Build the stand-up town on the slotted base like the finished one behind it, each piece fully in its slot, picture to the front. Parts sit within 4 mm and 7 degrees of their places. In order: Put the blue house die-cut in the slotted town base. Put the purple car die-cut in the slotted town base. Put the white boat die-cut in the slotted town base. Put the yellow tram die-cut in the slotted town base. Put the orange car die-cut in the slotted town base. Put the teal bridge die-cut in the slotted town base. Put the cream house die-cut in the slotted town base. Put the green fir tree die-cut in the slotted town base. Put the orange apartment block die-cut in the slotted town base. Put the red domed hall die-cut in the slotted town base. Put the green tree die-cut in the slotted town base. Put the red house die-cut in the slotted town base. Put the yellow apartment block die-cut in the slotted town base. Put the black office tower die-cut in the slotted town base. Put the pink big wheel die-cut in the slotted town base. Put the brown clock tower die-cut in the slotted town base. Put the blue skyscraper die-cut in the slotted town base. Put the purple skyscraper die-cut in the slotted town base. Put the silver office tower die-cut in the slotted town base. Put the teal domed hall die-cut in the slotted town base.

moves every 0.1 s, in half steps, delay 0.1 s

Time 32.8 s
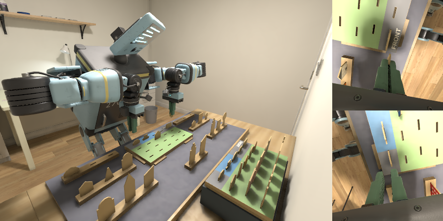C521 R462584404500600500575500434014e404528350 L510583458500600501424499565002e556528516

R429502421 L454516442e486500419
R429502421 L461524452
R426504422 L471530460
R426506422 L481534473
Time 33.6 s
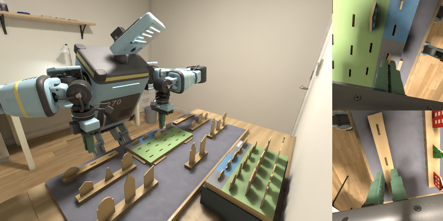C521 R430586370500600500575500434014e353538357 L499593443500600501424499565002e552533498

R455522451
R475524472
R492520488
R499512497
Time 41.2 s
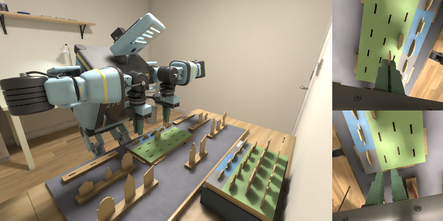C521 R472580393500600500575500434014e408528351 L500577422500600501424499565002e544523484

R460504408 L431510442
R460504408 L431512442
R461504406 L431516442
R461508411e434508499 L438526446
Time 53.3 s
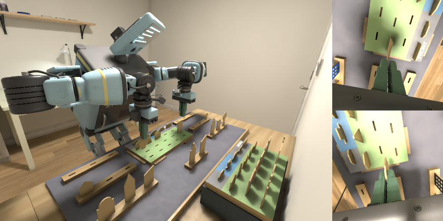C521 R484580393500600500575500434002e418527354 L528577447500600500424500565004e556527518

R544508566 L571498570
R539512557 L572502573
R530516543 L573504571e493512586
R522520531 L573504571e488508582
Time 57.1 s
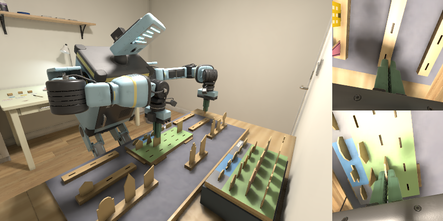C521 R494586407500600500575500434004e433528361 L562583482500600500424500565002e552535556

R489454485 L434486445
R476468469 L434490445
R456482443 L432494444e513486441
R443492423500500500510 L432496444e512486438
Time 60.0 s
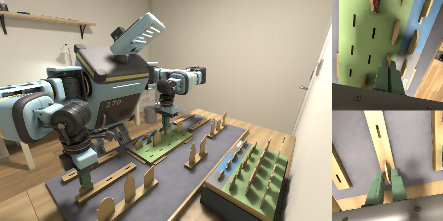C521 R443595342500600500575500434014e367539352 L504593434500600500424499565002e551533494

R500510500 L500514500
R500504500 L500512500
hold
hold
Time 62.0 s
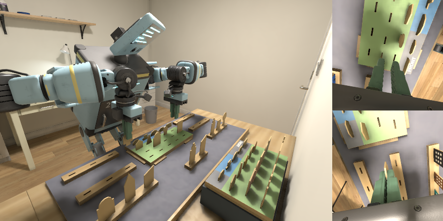C521 R472574383500600500575500434002e402526351 L518576438500600500425500566014e554526506

R558498586e588484523 L582486523500498500500
R558500586e589478532 L582490523
R560500587 L582494523500500500500
R558502586 L582496523e504500538
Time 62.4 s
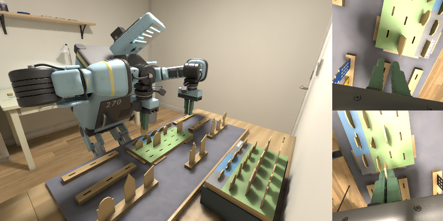C521 R485574402500600500575500434002e423522357 L536574443499600500424499565014e556528516

R558500586 L582496521
R558500586 L582498521
R558500586 L582500523
R558502584e573490564 L582500523
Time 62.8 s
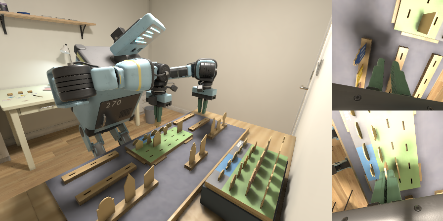C521 R498574421499600500575500434002e441521369 L554573447499600500424499565014e556528523

R557506584 L580506522
R555514583 L580512522
R550534574 L572520521
R540552560 L560526516
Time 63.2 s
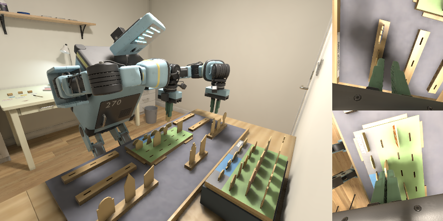C521 R510577438499600499575500434002e456523384 L571576452498600500424499565014e557531526

R526562537 L541534510
R512558518e515526515 L524534505e501508503
R504544506e507514505 L510526502
R500526500e502512501 L502516501
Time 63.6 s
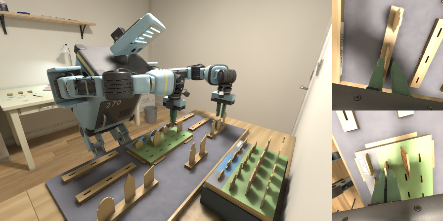C521 R514589444500600500575500434002e461528389 L578582454499600500424499565014e557533527

R500512500
hold
hold
hold
R498504499 L500512500
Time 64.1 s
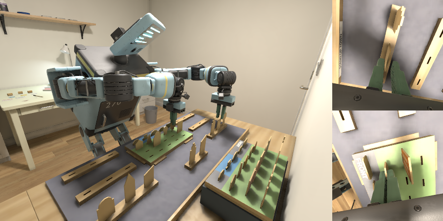C521 R514591444500600500575500434002e461529389 L578583454499600500424499565014e557534527

R498506499 L500524500
R500510500 L500532500
R500510500 L500534500
R500512500 L500530500
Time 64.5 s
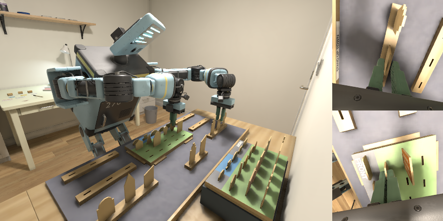C521 R513593444500600500575500434002e461531388 L577589454499600500424499565014e557536527

R500514500 L500522500500500500486
R500514500
R500512500 L500504500
R500506500
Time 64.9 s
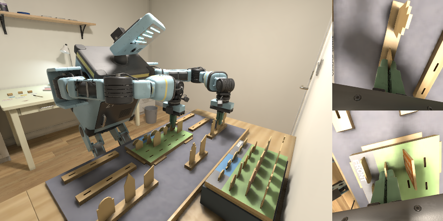C521 R513595444500600500575500434002e461532388 L577592454499600500424499565002e557538527

R500504500
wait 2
R500502500500500500512 L500492500
L500476500
R500500500 L501452498
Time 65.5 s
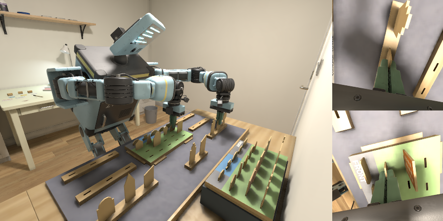C521 R513596444500600499575500434010e461532388 L577591454499600500424499565002e557537528

R500496500 L499432497e498466495
R500484500 L491418496
R500470500 L483416493
R500448496 L471426486
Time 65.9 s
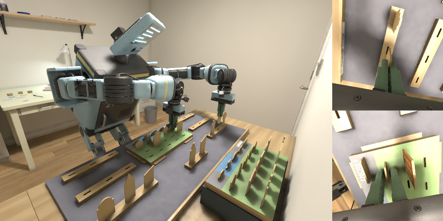C521 R513593444500600499575500434014e461530388 L576576453499600499424500565002e557530526

R498432484 L459440479
R491434459e473460472 L442462472
R483448435 L431482468
R479464414 L422496464
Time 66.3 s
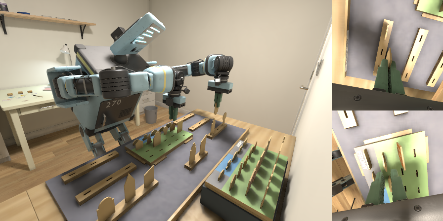C521 R512580438500600500575499434014e455523383 L566565448499600500424500565002e556525522

R477480404 L418504462e496490468
R476490400 L419504460e494486467
R474496399 L418504462
R474498399e441498450 L418506462
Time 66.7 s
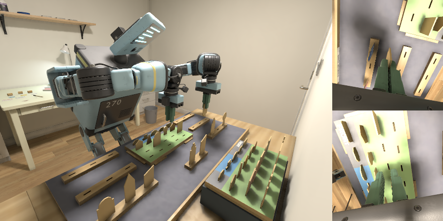C521 R507576417500600500575500434014e443523370 L548565440499600500424499565002e555523514

R475500401 L420510463
R476500400 L420512463
R476502400 L421514461
R475500397 L420518463e483496446
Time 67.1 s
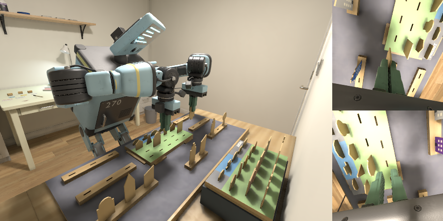C521 R501576395500600500575500434014e430525360 L531567432499600500424499565002e552523503

R476500400 L422522464e481492447
R475500401 L422528464
R476502400 L426536465
R475508401e459506483 L438546472
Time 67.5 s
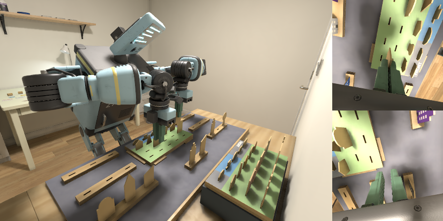C521 R495576373500600500575500434014e419527355 L513573424499600500424499565002e548524491

R478510407e462502487 L449550477
R482516423 L467548485
R487522443 L482544491
R493524469 L494534498
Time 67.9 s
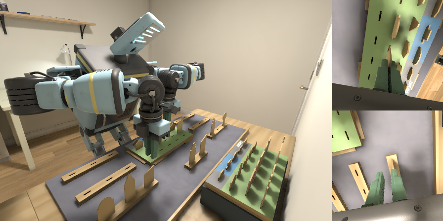C521 R490579354500600500575500434014e413529353 L504583420499600500424499565002e545529484

R498518488 L500520500
R499512497 L499508502
hold
L500500500
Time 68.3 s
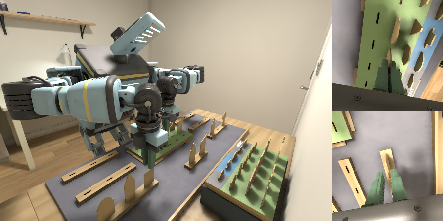C521 R490582351500600500575500434014e413530352 L503587420499600500424499565002e545530484

hold
hold
R500510500 L500504500
R500522500 L500508500
R500532500 L500510500
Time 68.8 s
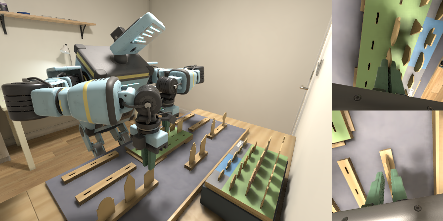C521 R489584351500600500575500434014e413531352 L503588420499600500424499565002e545531484

R502536501 L500510500
R500532500 L500512500
R500520500500500500486 L500514500
R500510500 L500514500
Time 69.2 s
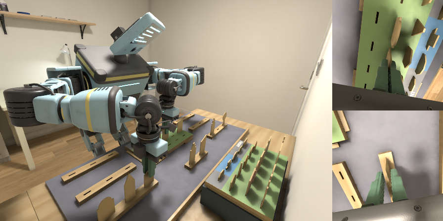C521 R490591351500600500575500434010e413535352 L504591420499600500424499565002e545532484

L500512500
hold
hold
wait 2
R500492500 L500502500500500500510
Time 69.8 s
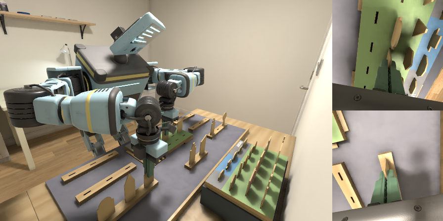C521 R490591351500600500575500434002e413535352 L503592420499600500424499565002e545533484

R500480500 L500502500500500500505
R500464500
R500456506e501472503 L500498500
R497458523e499474502 L500484500
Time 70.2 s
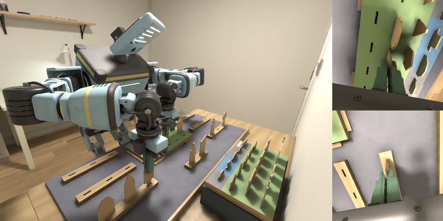C521 R490584352500600500575500434002e413531352 L503592420499600500424499565004e545533484

R493468543e497480503 L500470500e496478498
R491480563e497486501 L500454500e498470504
R490488578 L504442502e498468504
R489498584 L516444509
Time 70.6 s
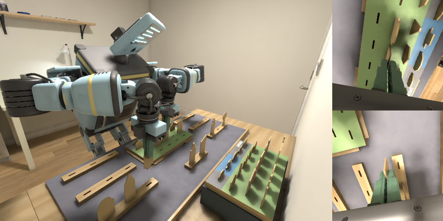C521 R488579365500600499575500434002e412528352 L504583420499600500424499565004e545528484

R489500584 L532452517
R489506586 L556464532
R489506584 L578472543500500500510
R490510578 L586482548e528494574
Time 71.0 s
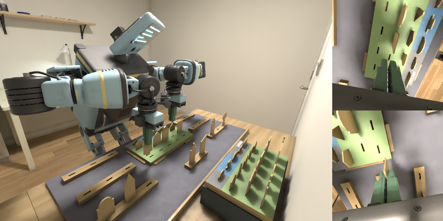C521 R486580383500600499575499434002e415527353 L515574426499600500424499565010e550525495

R491512570 L588488549
R493516555 L588490549
R495518539 L588492549
R496518520 L590498550
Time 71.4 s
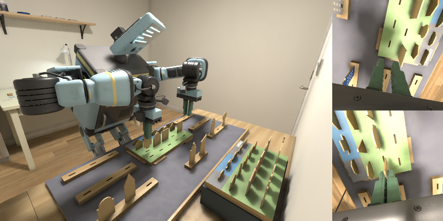C521 R484583396500600500575500434002e419528355 L534572437499600500424499565014e554526510

R500516506 L590500550e509504562
L588500549
L588498549
L589502552
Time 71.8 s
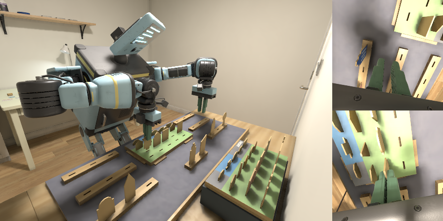C521 R484586397500600500575500434002e420529355 L554571448499600500424499565014e556528523

L589504552
L587504551e499504540
Re500492500 L588504549e498500532
R500500500 L584506547
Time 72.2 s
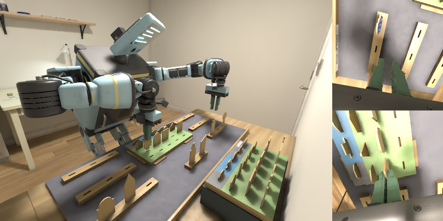C521 R484586397500600500575500434002e420529355 L573572459498600499424499565014e556529532

L581512546501500498500
L567516538
L551518529
L528518516
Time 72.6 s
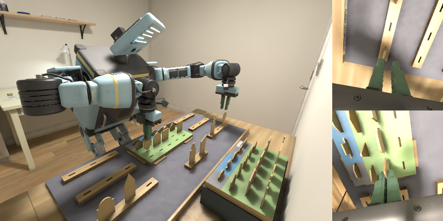C521 R484586397500600500575500434002e420528355 L588575467499600500424499565014e556532535

L510518506
L502512501
hold
hold
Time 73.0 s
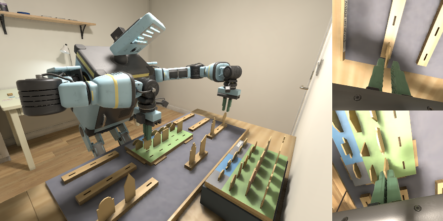C521 R484586397500600500575500434002e420528355 L590578468499600500424500565014e556533536

R500504500 L500510500
R500508500 L500522500
R500510500 L500532500
R500510500 L500536500
R500514500 L500530500e499502502
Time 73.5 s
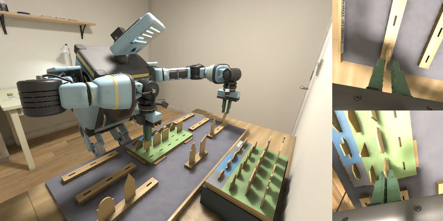C521 R484587396500600500575500434002e420530355 L590583468499600500424500565014e557535536

R500516500 L500522500500500500486e499498502
R500514500 Le500500500
R500514500 L500506500
R500504500
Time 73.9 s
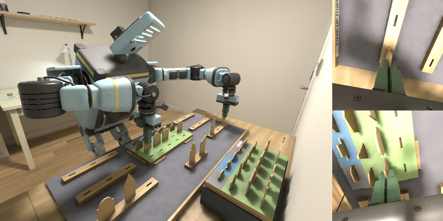C521 R484590396500600500575500434002e420531355 L590587468499600500424499565002e557535536

hold
hold
R500504500
hold
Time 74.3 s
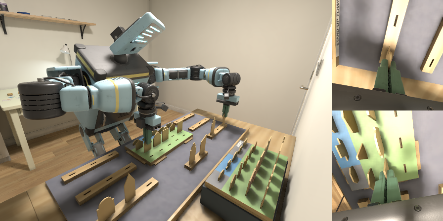C521 R484590396500600500575500434002e420531355 L590587468499600500424500565002e557535536

hold
hold
hold
R500502500500500500510 L500484500
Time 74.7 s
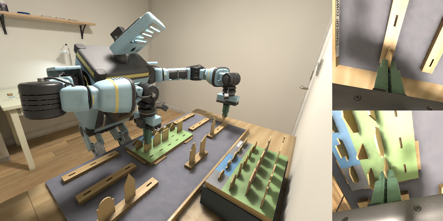C521 R484590396500600500575500434002e420531355 L590587468499600500424500565002e557535536

R500500500500500500506 L498466499
L492450493
R500496500 L482444486
R500486500 L457452467
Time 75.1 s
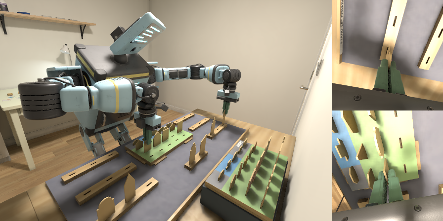C521 R484590396500600500575500434006e420531355 L589579467499600499424500565002e556532535

R500472500 L434468449
R500454500e500490500 L421484440e501486466
R501442498e497472503 L415494437e500486459
R497442490e490464503 L414500435e499492454
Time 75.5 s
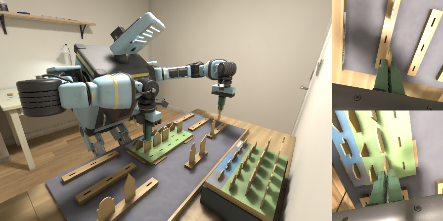C521 R484583397500600500575500434006e420527355 L574573456499600500424500565002e557529528

R496444477 L414500435e499496450
R495454455 L412502434e497496445
R493464432500500500508 L414502435e494492441
R493474422 L416502436e490492433
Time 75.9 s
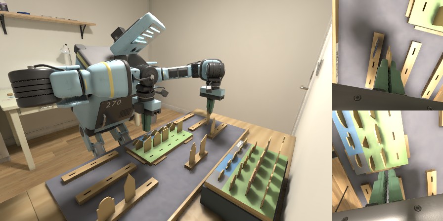C521 R483572389500600500575500434006e414523354 L555573442499600500424500565002e556528516

R491482416 L414502435e487492432
R491492416 L414504435e483492430
R491496416 L416504436
R492498415 L416504436
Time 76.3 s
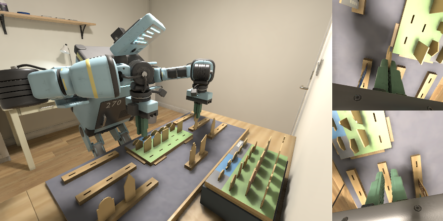C521 R481568371500600500575500434014e407523352 L536573428499600500424499565002e552526500

R492502415 L414508437
R491504416 L414506437e464496425
R491506416 L416508436e457494424
R492510423e492502499 L417510438e456496428
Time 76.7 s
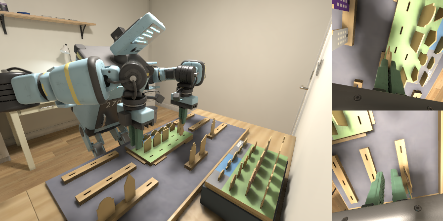C521 R479568353500600500575500434014e403526351 L517575414499600501424499565002e544525483

R494514431 L422514442
R496516446 L434518449
R495522464 L447522461
R497518481 L470520477
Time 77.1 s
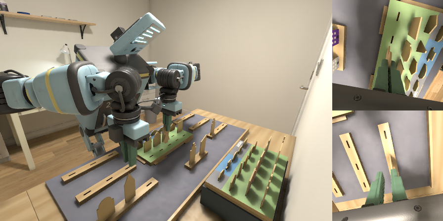C521 R477572339500600500575500434014e402528350 L502579402499600501424499565002e534527470

R500514494 L489520491
R502508501 L498512499
hold
hold
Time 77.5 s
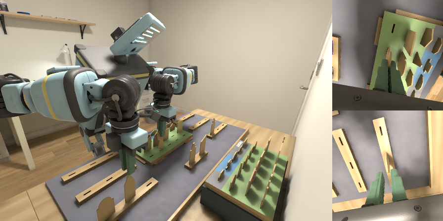C521 R477574337500600500575500434014e402529350 L499582400499600501424499565002e533529468

hold
R500510500 L500502500
R500522500 L500506500
R500534500499500502500 L500510500
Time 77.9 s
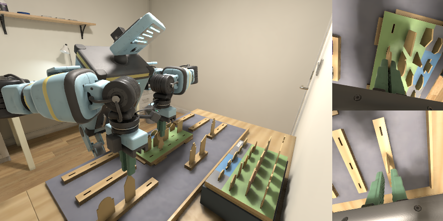C521 R477577337500600500575500434014e402530350 L499582400499600500424499565002e533529468

R500538500 L500512500
R500530500 L500514500
R500522500500500500486 L500514500
L500514500
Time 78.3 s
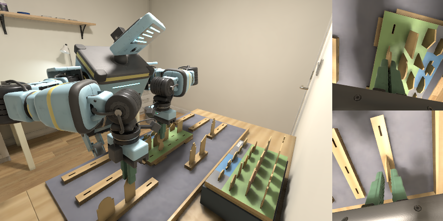C521 R477583337500600499575500434010e402533350 L499585400499600501424499565002e533531468

L500514500
hold
hold
hold
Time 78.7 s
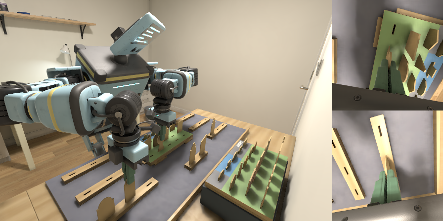C521 R477584337499600499575500434002e402533350 L499586400499600500424499565002e533531468

hold
hold
hold
hold
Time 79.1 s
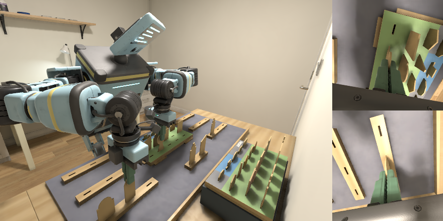C521 R477584337499600499575500434002e402533350 L499586400499600500424499565002e533531468

R500492500 L500502500500500500510
R500478500 L500500500500500500505
R500458500
R502440505e502470505
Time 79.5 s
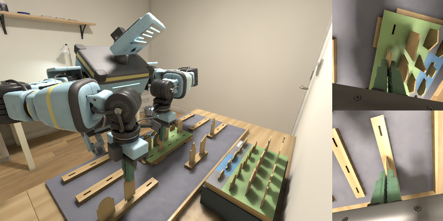C521 R477579337500600499575500434002e402531350 L499587400499600501424499565004e533532468

R509430521e512464507 L500492500
R516430535e518464509 L500484500
R521442550 L500478500
R524450562 L500472500e497478501
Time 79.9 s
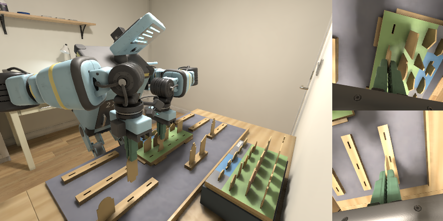C521 R480564345500600499575500434002e405523352 L499583400499600500424499565004e533530468

R528462568 L500468500
R531468571 L502462501
R532478576 L509460506
R532482576e534482516 L521458513500500500510
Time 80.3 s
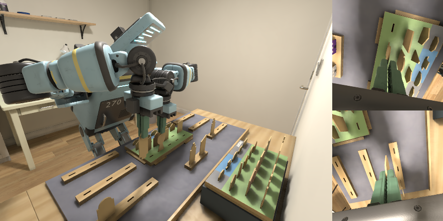C521 R487557360499600499575500434002e413519354 L499576400499600500424499565004e533525469

R531484577e537478520 L547464528
R533486578 L571472542
R535490579 L587482551e547494565
R533494578 L590490554e545492570
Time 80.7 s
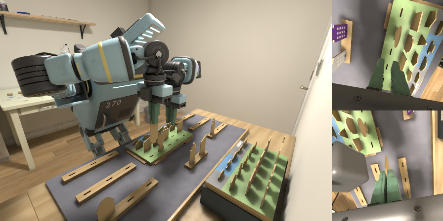C521 R494554377499600499575500434002e422516359 L513569408499600500424499565014e541523479

R531496577 L590494554
R531496577 L590496554
R533498578 L592498555
R532502576e547488534 L590502554
